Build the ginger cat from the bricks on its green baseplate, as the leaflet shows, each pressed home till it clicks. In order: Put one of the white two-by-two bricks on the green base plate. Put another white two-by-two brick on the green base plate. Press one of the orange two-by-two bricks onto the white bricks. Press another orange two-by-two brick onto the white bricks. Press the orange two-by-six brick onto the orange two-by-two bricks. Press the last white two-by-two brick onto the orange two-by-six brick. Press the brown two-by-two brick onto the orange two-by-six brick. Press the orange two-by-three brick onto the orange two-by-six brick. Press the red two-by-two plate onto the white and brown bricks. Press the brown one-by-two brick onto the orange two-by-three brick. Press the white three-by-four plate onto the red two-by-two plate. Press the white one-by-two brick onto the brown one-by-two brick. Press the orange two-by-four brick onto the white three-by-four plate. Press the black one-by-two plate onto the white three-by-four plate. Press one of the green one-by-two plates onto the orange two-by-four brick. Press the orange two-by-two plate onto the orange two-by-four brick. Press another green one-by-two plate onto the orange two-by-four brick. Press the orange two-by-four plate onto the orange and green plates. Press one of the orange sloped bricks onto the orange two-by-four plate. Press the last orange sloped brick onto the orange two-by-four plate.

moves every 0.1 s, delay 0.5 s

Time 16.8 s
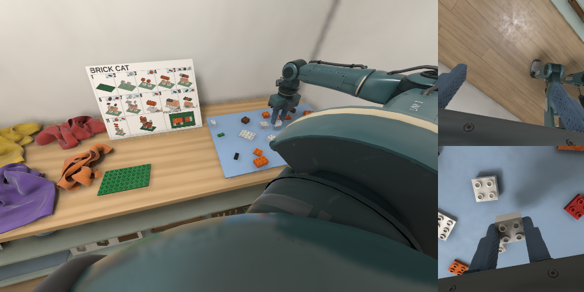C546 R561599386500600500594500533031e601535322 L363561205500600501571500570110e403520143 E456546

R449500480500486500500
R448500479500486500500
R448500479500486500500
R449500479500486501500e470505525
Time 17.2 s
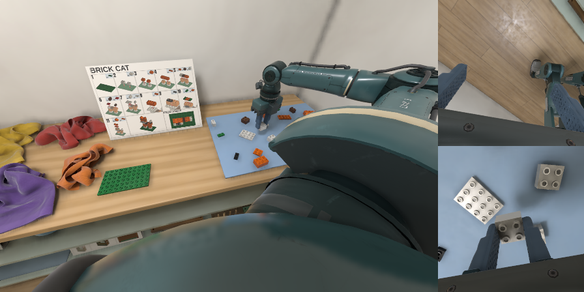C546 R541599377501600500586499551031e598536326 L363561205500600500571500570110e403520143 E456546

R449500479500486501500e467503524
R449500479500486500500e462503524
R449500479500486500500
R450500479499486500500
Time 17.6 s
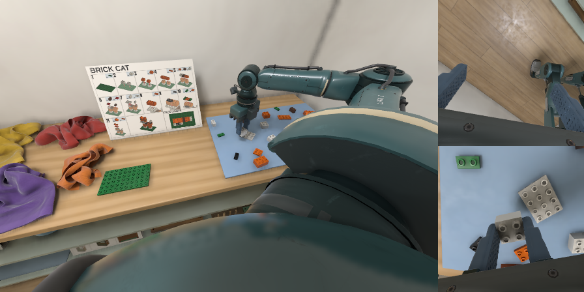C546 R520599368501600500574500567031e589538335 L363561205500600500571500570110e403520143 E456546

R449500479499486501500
R449500479500486501500
R449500479500486500500
R450500479500486500500e449500508
